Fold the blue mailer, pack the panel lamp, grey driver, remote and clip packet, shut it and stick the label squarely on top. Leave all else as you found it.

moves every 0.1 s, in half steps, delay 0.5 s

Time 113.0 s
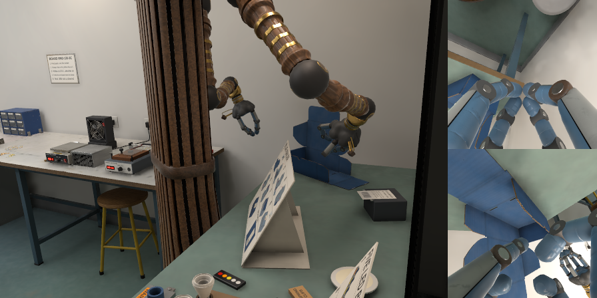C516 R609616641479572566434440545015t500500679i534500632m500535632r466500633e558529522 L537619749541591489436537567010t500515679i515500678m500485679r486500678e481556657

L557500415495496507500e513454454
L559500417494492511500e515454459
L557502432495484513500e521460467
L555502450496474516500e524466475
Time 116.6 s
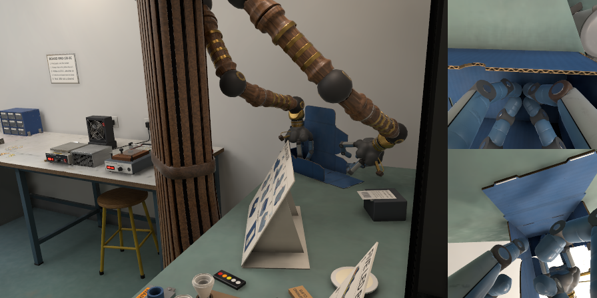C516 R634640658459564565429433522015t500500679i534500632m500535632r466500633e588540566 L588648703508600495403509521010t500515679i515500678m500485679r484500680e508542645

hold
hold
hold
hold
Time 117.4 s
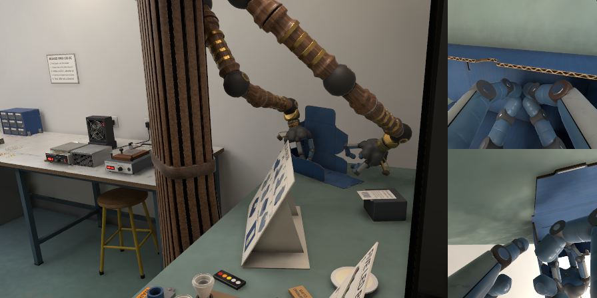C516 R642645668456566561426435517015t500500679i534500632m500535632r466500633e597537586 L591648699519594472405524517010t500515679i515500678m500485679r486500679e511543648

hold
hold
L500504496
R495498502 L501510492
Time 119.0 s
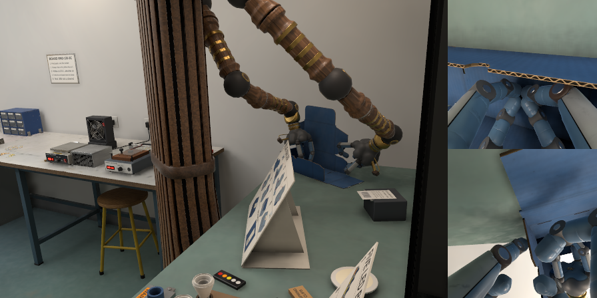C516 R635645672459564565430432522015t500500679i534500632m500535632r466500633e591541577 L591651699518594472405524518006t500511676i515500678m500485679r488499677e512544650

R475494499496532511500e448510457
R476492502495532513500t500503498e454506462
R478490502493532514500
R479490505491530514500t500503498
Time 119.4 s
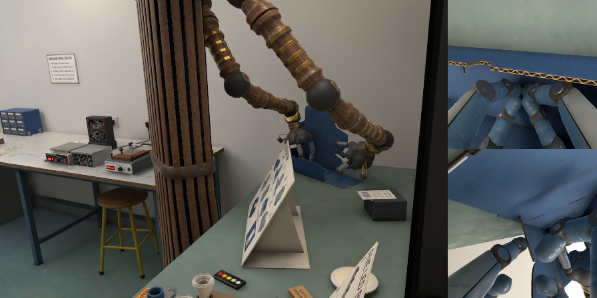C516 R630643669473558577446425538017t500498680i534500632m500535632r466500633e576547564 L592651699518594472405524518008t500513677i515500678m500485679r488501678e512544650

R478490507491530514500
R476492506491532514500
R473492509491532512500
R471492515494532511500
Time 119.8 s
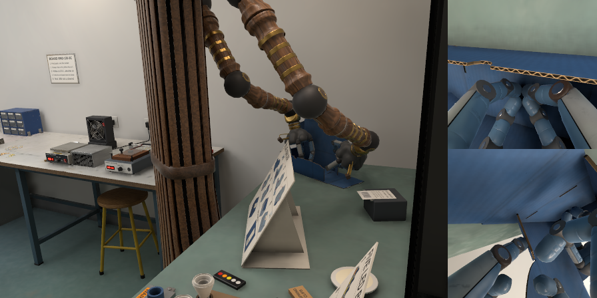C516 R626642668488559580464422552016t500499679i534500632m500535632r466500633e564550554 L592651699518594472405524518008t500513678i515500678m500485679r487501678e512544650

R468494522496532511500
R464494534497530509500
R471496545500524504500t500501500
R482498549506518500500
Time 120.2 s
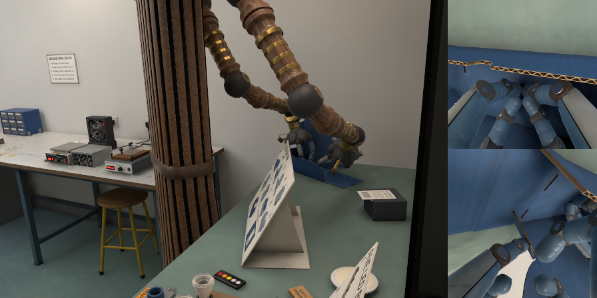C516 R622641669501564577486424564015t500500678i534500632m500535632r466500633e560547546 L592651699518594472405524518008t500513678i515500678m500485679r487501678e512544650

R499500549515508495500
R514502543520502492500
R515502523515502495500
Rt500500499
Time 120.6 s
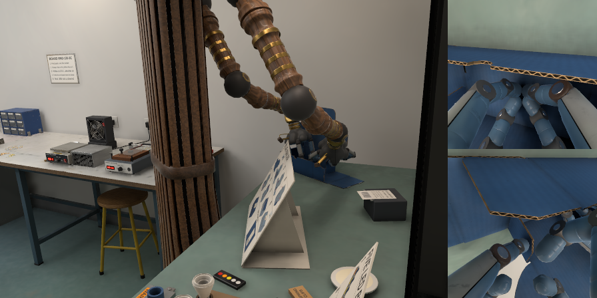C516 R616640673514567573507426567014t500501678i534500632m500535632r466500633e553550544 L592651699518594472405524518008t500513678i515500678m500485679r487501678e512544650

hold
R497498503
hold
R498500499497498501500t500502499
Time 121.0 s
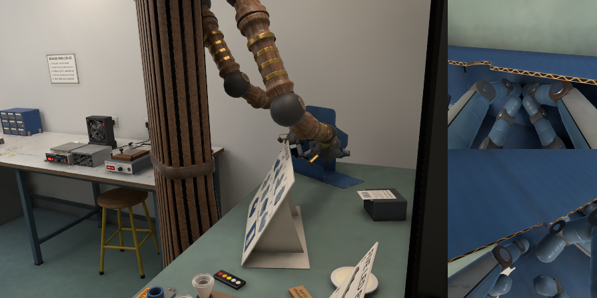C516 R615639684521560578510420559014t500501679i534500632m500535632r466500633e549554550 L592651699518594472405524518008t500513678i515500678m500485679r487501678e512544650

R489498479488498504500
R484496456478494507500t500502499
R501498445480484508500t500501500e521478473
R524502441485472505500t500499501e560464475 L496520499
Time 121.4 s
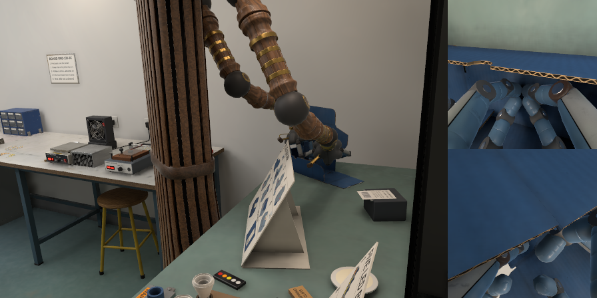C516 R616640684522557579510418557015t500500678i534500632m500535632r466500633e551554550 L592651699518594472405524518008t500513678i515500678m500485679r487501678e512544650

R534500436486466503500t500498502e578452474
R529494428486466503500t500498501
R508492420484468503500
R485492415482468502500
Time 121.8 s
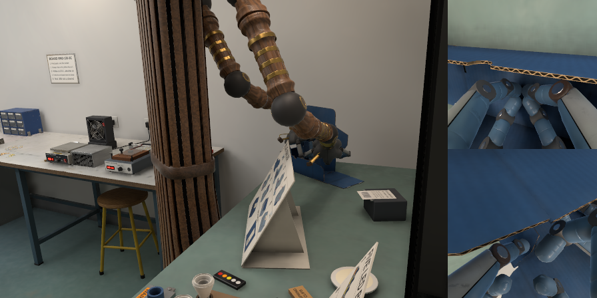C516 R614639679519564574511423563013t500502677i534500632m500535632r466500633e548553548 L592651699518594472405524518008t500513678i515500678m500485679r487501678e512544650

R459496416485470501500
R435500427487472500500
R417502452490476498500
R415502483492482499500
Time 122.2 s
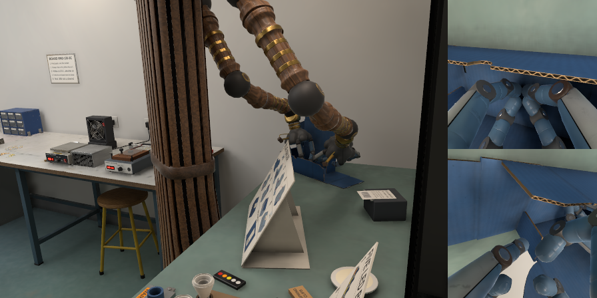C516 R619640665501573569498431573015t500500679i534500632m500535632r466500633e562544542 L592651699518594472405524518008t500513678i515500678m500485679r487501678e512544650

R433502520496490500500
R457500546497496501500
R480500537
hold
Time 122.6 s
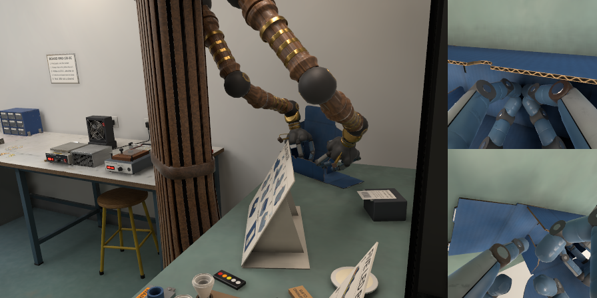C516 R613639648488579560483439577015t500500679i534500632m500535632r466500633e566534532 L592651699518594472405524518008t500513678i515500678m500485679r487501678e512544650

R499500502
hold
hold
hold
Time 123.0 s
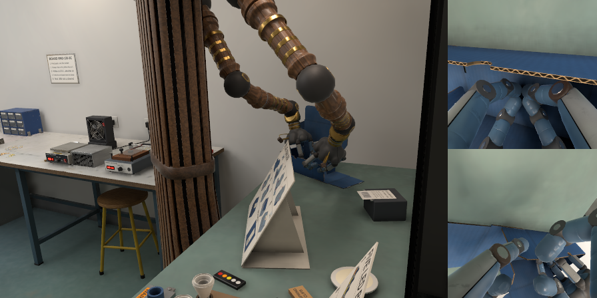C516 R598639647483582555474442577015t500500679i534500632m500535632r466500633e565533530 L592651699518594472405524518008t500513678i515500678m500485679r487501678e512544650

hold
R500500500
hold
hold
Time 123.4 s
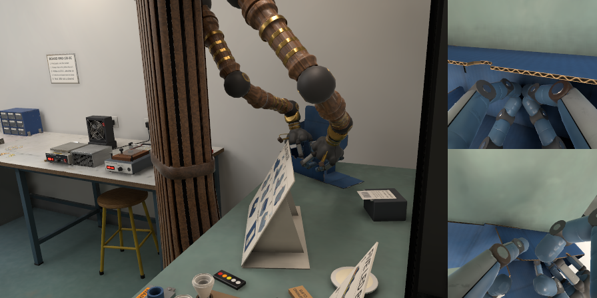C516 R597640650482582554474443578015t500500679i534500632m500535632r466500633e565534531 L592651699518594472405524518008t500513678i515500678m500485679r487501678e512544650

hold
R517498511
R537498522
R539500532
R535498539
R524498543
R516498549
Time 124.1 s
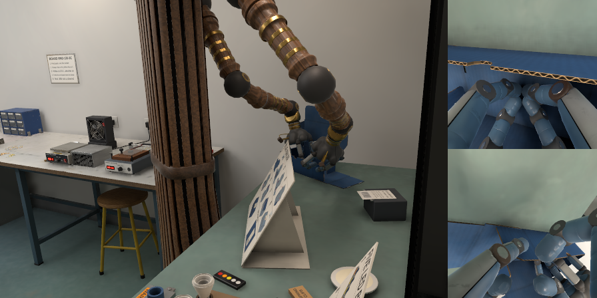C516 R597640650482582554474443578015t500500679i534500632m500535632r466500633e565534531 L592651699518594472405524518008t500513678i515500678m500485679r487501678e512544650

R505498551
R492498550
R481498546
R470498540498498499500t500501500
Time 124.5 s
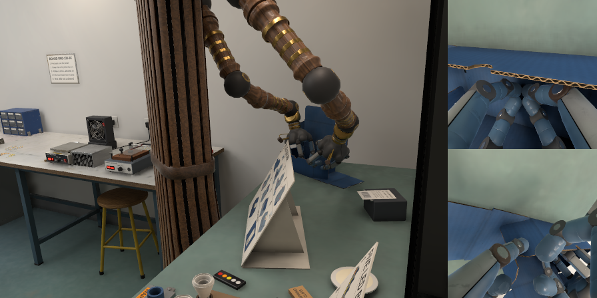C516 R605640656482582554474443578015t500500679i534500632m500535632r466500633e571535538 L592651699518594472405524518008t500513678i515500678m500485679r487501678e512544650

R460498532501492498500
R456500526503486497500
R461500520509480499500
R474500514511478500500
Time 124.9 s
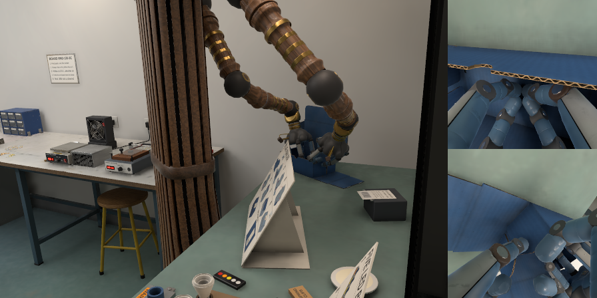C516 R607640665482582554474443578015t500499679i534500632m500535632r466500633e575538545 L592651699518594472405524518008t500513678i515500678m500485679r487501678e512544650

R499500502502498501500e508494501
R522498491493518502500e505494493
R541498477493518502500
R549500465496510500500
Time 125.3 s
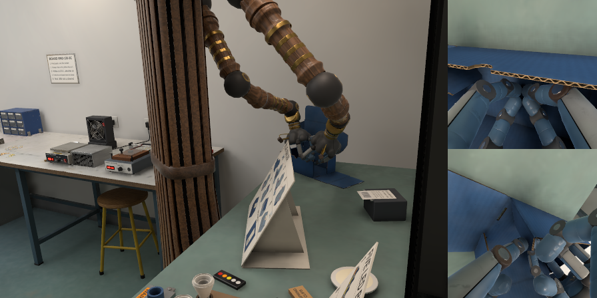C516 R599639673480582554469443576015t500499679i534500632m500535632r466500633e575540548 L592651699518594472405524518008t500513678i515500678m500485679r487501678e512544650

R549500450497506501500
R540500438500506500500
R541500430506514496500
R545500429511522493500
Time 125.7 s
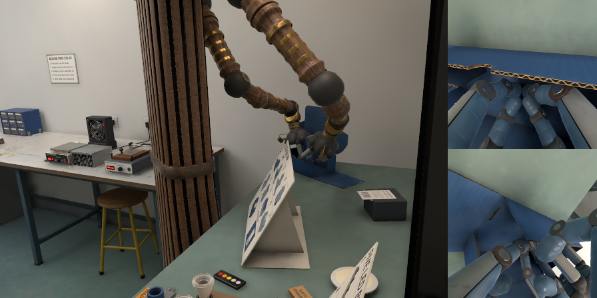C516 R599639674478581555467441574015t500500679i534500632m500535632r466500633e577539549 L592651699518594472405524518008t500513678i515500678m500485679r487501678e512544650

R553502426510524495500
R556504423508520496500
R561506422505516498500
R558510424504514500500e480496484
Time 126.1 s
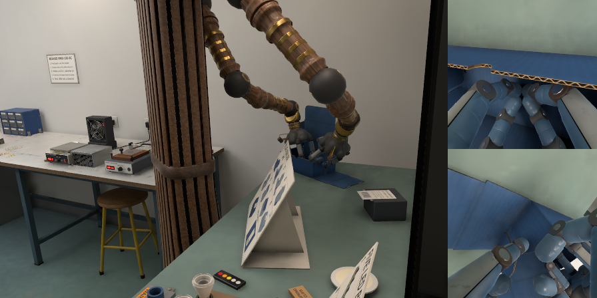C516 R609639663481582554473442577015t500500679i534500632m500535632r466500633e576536543 L592651699518594472405524518008t500513678i515500678m500485679r487501678e512544650

R549530431503512499500
R536546443500510500500
R517534470
R505512491
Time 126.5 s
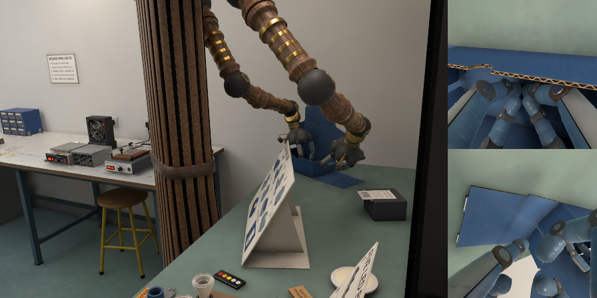C516 R621640647493578562483438576015t500500679i534500632m500535632r466500633e565536534 L592651699518594472405524518008t500513678i515500678m500485679r487501678e512544650

hold
hold
Rr506500502
hold
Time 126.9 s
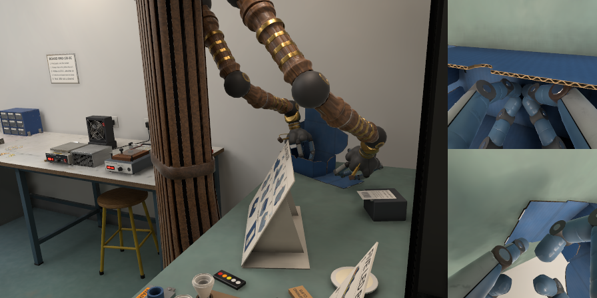C516 R632646631499576565490436576015t500500679i534500632m500535632r466500633e561538533 L592651699518594472405524518008t500513678i515500678m500485679r487501678e512544650

Rr498500505
Rr491500507
Rr491500507
Rr491500506
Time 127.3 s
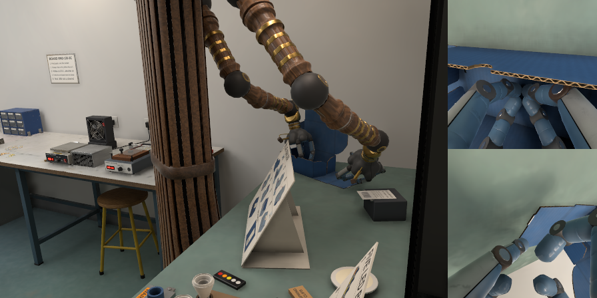C516 R633648630499577564490436576015t500500679i534500632m500535632r466500633e561538534 L592651699518594472405524518008t500513678i515500678m500485679r487501678e512544650

Rr494500506
Rr495500505
Rr497500505
Rr497500505
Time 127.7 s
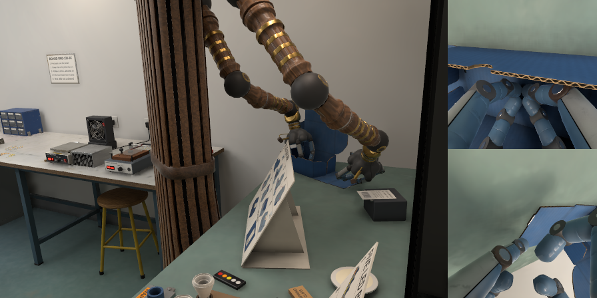C516 R633648630500577564490436576015t500500679i534500632m500535632r468500636e561538534 L592651699518594472405524518008t500513678i515500678m500485679r487501678e512544650

Rr497500504
Rr497500504
R497500501498500499500r497499504
R496506505488502493500r497499504
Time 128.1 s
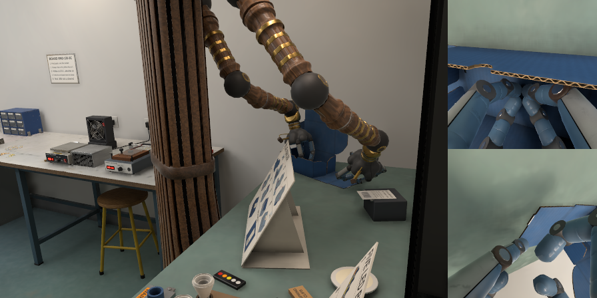C516 R633648630500577564490436576015t500500679i534500632m500535632r457500646e561538534 L592651699518594472405524518008t500513678i515500678m500485679r487501678e512544650

R495510507478502490500r497500504
R494516511480502490500r497500504
R493520514486502493500r497500504e519492505
R490516515491502495500r497500504
R488508515r497500504
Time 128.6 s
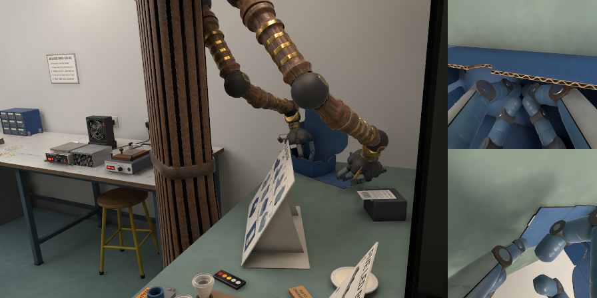C516 R633648630500577564490436577015t500500679i534500632m500535632r453500652e561538534 L592651699518594472405524518008t500513678i515500678m500485679r487501678e512544650

R487504517r496500504
R487502517r496500504
Rr496500504
R491502514t500499500r496500503
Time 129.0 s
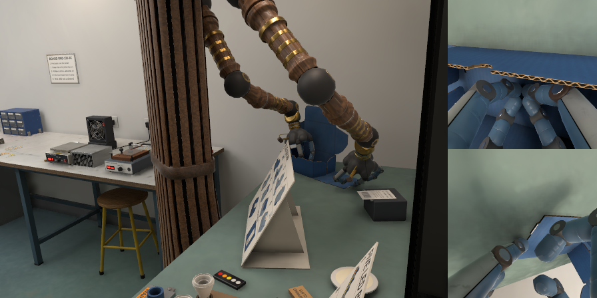C516 R632652632506585552487449585015t500500679i534500632m500535632r448500658e566535533 L592651699518594472405524518008t500513678i515500678m500485679r487501678e512544650

Rr496500503
Rr496500503
Rr496500503
Rr496500503
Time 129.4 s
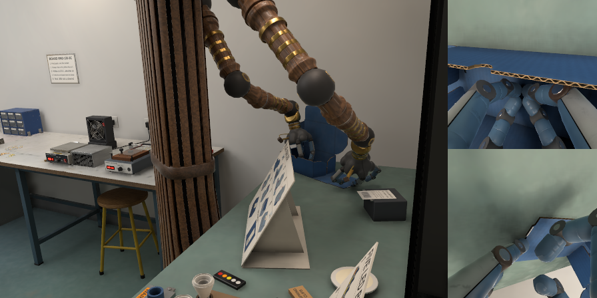C516 R631652634508585551488450586014t500500679i534500632m500535632r444500663e565536534 L592651699518594472405524518008t500513678i515500678m500485679r487501678e512544650

Rr495500503
R490496511r495500503
R489488513r495500503
R489482511r495500503
R489478511r495500502
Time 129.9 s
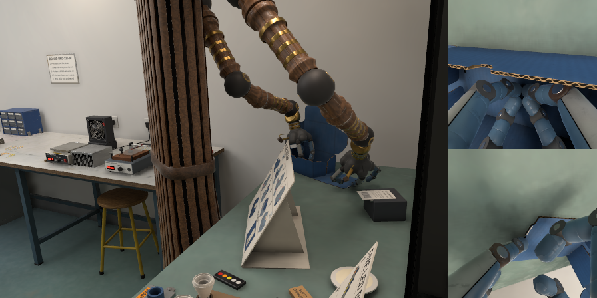C516 R631652634508586551488450586016t500499679i534500632m500535632r438500668e565536534 L592651699518594472405524518008t500513678i515500678m500485679r487501678e512544650

R489472513r495500502
R488466515r495500502
R486462516509498503500r495500502
R485460518520496503500r495500502
R482464519526496503500r495500502
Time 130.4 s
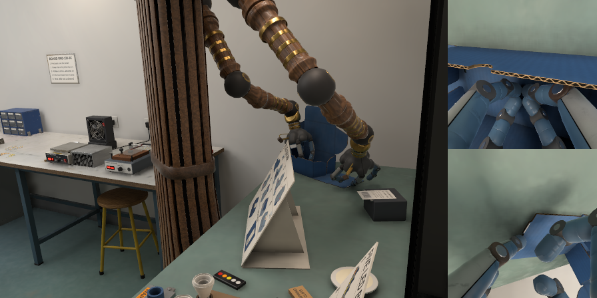C516 R630651635508586551487450586020t500495681i534500632m500535632r431500672e565535533 L592651699518594472405524518008t500513678i515500678m500485679r487501678e512544650

R482464521528496504500r495500502
R478456530520498503500r495500501
R475448540r494500501e500488489
R472450547r494500501e510486491
